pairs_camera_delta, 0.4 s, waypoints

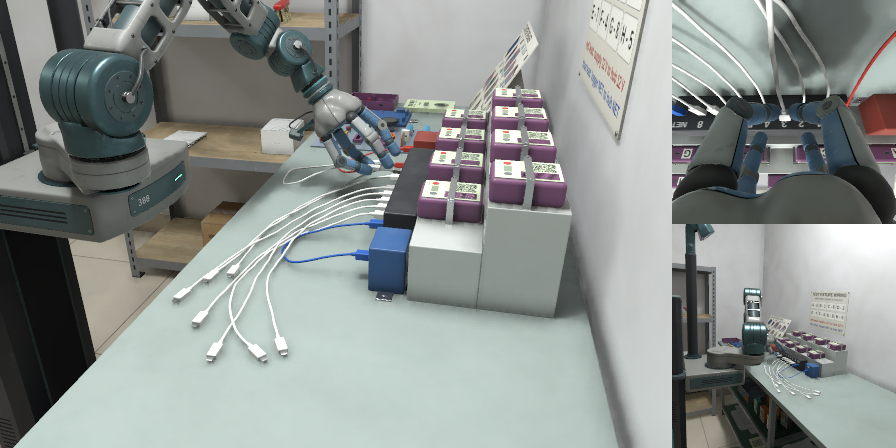R 73 -124 1164, 62 76 19, 71 -64 29, 52, tips 0 -19 157, 21 0 156, 0 51 167, -50 0 167. Base. Camera 1276, -1 -90 -44

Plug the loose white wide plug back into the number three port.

position x=-12 y=+21 z=+12 rotation rx=-1.1 ry=+2.7 rz=-2.6 grip=-15 thumb thumb_x=+0 thumb_y=+13 thumb_z=-6 index index_x=-20 index_y=+0 index_z=-11 middle middle_x=+0 middle_y=+0 middle_z=+0 ring ring_x=+0 ring_y=+0 ring_z=+0 | base forward=+0 left=+0 turn_left=+0.0
